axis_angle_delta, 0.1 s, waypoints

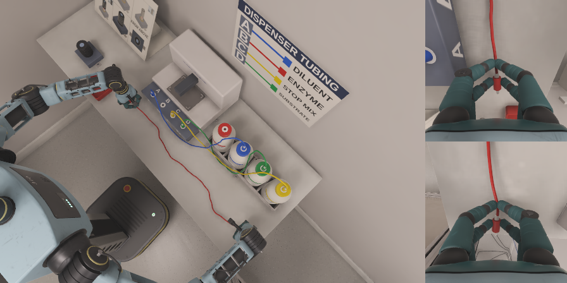R 422 -530 45, 1 6 -100, 100 3 1, 0, tips 19 -5 132, 19 9 132, -19 13 130, -19 -12 130. L 512 221 46, 1 -7 -100, -99 11 -1, 0, tips 19 3 131, 19 -8 132, -19 -11 130, -19 15 130. Base. Camera 393 -377 1197, 19 17 -97, 67 -74 1

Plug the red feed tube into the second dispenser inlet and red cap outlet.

right position: 3.1 5.3 10.0; rotation: 0.66 -0.53 -0.53 16.5; thumb: 0.0 2.7 -1.8; index: 0.0 -3.8 -2.8; middle: 0.0 -3.5 -2.3; ring: 0.0 3.3 -2.2
left position: 1.5 -2.5 9.9; rotation: -0.80 -0.44 0.42 17.7; thumb: 0.0 -2.7 -1.9; index: 0.0 3.9 -2.9; middle: 0.0 3.5 -2.4; ring: 0.0 -3.6 -2.3
base: 0.0 0.0 0.0
